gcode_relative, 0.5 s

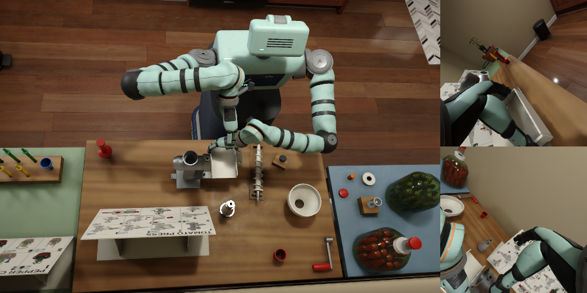R 400 -168 1153, 0 0 -100, 100 0 0, 81, tips 13 -10 103, 18 89 104, 3 90 105. L 359 -149 900, 4 2 -100, 5 100 2, 81, tips 13 17 100, 18 -91 103, 4 -91 105. Base. Camera 859 -370 2173, -37 15 -92, 11 99 12

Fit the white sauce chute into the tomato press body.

T2 G91 G1 X0.4 Y-8.6 Z-14.3 A-0.2 B-0.2 C0.0 S80.0
